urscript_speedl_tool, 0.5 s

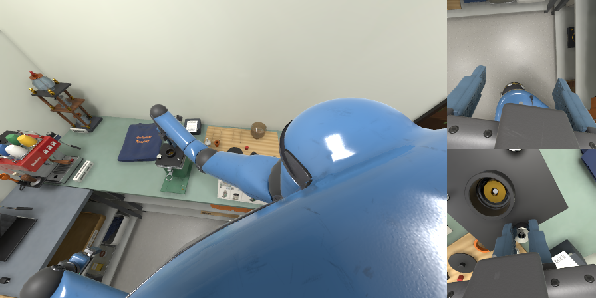R -285 674 510, 0 100 0, -87 0 50, 21. L -517 709 -38, -32 94 12, 37 1 93, 94. Base. Head -38 55. Camera 1701, 0 82 57, 100 0 0

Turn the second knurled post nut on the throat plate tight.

speedl(in_tool([0.001, 0.000, 0.001, 0.00, -0.01, 2.08]), a=5) # right
rq_move(224) # right
speedl(in_tool([0.000, 0.000, 0.000, 0.00, 0.00, 0.00]), a=5) # left
rq_move(0) # left
set_base([0.000, 0.000, 0.000])
set_head([0.00, 0.00])
